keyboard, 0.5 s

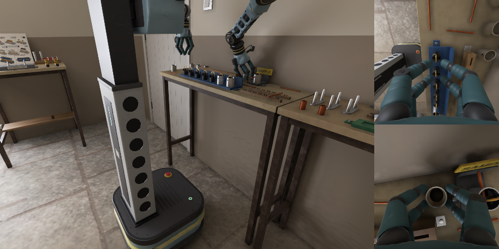R 321 209 1073, 41 89 19, 42 0 -91, 33, tips 19 -25 131, 19 25 131, -19 25 131, -19 -25 131. L -15 103 1246, 1 100 0, 83 0 56, 13, tips 19 15 131, 19 -15 131, -19 -15 131, -19 16 131. Base. Camera 1063, -1 43 90, 100 1 0

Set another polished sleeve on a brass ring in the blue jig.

R> x13 thumb 0 8 0 index 0 -7 0 middle 0 -7 0 ring 0 8 0 L> x1
